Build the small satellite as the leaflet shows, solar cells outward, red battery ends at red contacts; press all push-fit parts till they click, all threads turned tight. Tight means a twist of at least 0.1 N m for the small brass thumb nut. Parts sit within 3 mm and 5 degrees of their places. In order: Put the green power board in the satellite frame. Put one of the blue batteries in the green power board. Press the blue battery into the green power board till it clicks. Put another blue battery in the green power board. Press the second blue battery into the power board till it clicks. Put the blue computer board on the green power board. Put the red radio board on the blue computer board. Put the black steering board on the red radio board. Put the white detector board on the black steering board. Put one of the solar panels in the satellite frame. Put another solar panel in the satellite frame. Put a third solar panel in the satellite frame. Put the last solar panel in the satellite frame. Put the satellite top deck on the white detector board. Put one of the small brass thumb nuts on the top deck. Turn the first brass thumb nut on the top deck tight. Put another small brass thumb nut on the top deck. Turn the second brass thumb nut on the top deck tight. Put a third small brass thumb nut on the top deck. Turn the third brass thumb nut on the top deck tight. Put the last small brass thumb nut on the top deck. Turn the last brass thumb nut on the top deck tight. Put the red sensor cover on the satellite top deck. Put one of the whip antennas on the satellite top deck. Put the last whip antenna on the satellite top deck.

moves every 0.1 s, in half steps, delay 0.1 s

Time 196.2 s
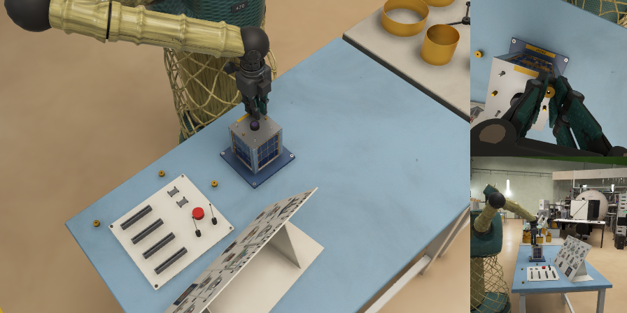C555 R495754463500600500577500564013e382654460

R501498503500594500500
R501498503500606500500
R501498503500608500500e515462520
R501498503500608500500
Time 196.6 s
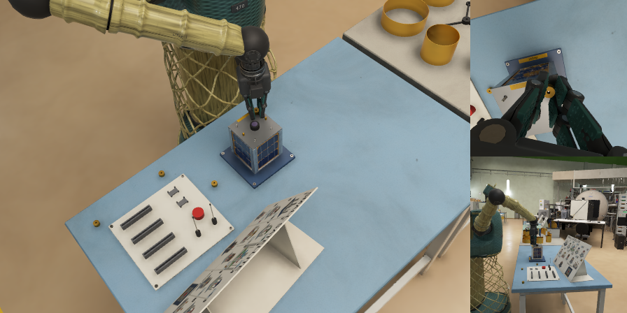C555 R495754463500600500600500507013e385648463

R499498502500608500500
R499498502500610500500e523452530
R501498503500612500500
R499498502500614500500e532448534
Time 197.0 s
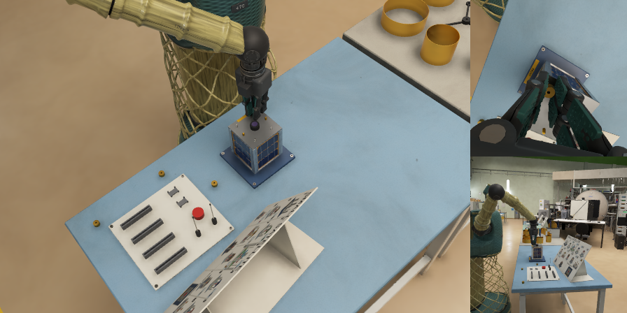C555 R495754463500600500573500432013e389639468

R499498502500614500500
R499498502500614500500
R499498502500616500500e548440550
R499498502502618501500
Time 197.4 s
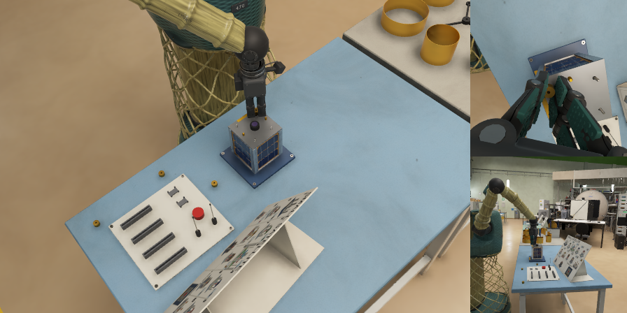C555 R495754463501600500487500401013e399625479

R499498502502620501500
R499498502500620500500e571440563
R501498503499618502500
R499498502501618503500e581448570
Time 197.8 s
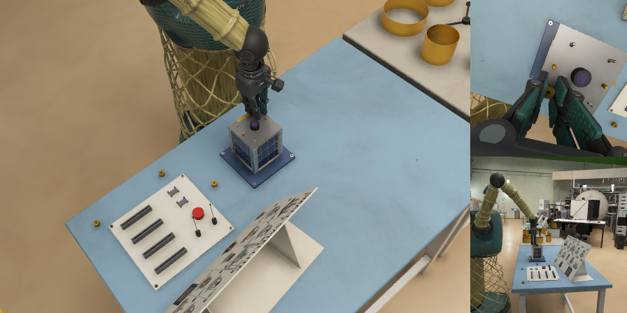C555 R495754463501600500415501448013e413612492

R499498502502620501500
R499498502502620501500e585460570
R499498502501618503500
R499498502501618503500e591472569
